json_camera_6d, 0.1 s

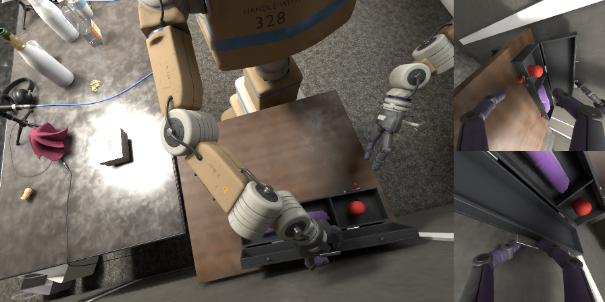R 249 245 560, 60 55 58, 63 -77 7, 28, tips 0 -23 146, 0 22 147. L 421 27 672, -20 92 33, -31 26 -92, 80, tips 0 48 146, 0 -48 146. Base. Camera 797, -14 -31 -94
{"right": {"position": [0.249, 0.245, 0.560], "rotation": [-0.490, -0.323, 0.810, 0.631, -0.773, 0.073], "gripper": 0.028, "thumb": [0.000, -0.023, 0.146], "index": [0.000, 0.022, 0.147]}, "left": {"position": [0.421, 0.027, 0.672], "rotation": [0.931, 0.282, -0.233, -0.307, 0.257, -0.916], "gripper": 0.080, "thumb": [0.000, 0.048, 0.146], "index": [0.000, -0.048, 0.146]}, "base": [0.000, 0.000, 0.000]}

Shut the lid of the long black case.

{"right": {"position": [0.245, 0.227, 0.565], "rotation": [-0.513, -0.271, 0.814, 0.647, -0.745, 0.160], "gripper": 0.028, "thumb": [0.000, -0.022, 0.146], "index": [0.000, 0.021, 0.147]}, "left": {"position": [0.421, 0.027, 0.672], "rotation": [0.931, 0.283, -0.233, -0.307, 0.257, -0.916], "gripper": 0.080, "thumb": [0.000, 0.048, 0.146], "index": [0.000, -0.048, 0.147]}, "base": [0.000, 0.000, 0.000]}
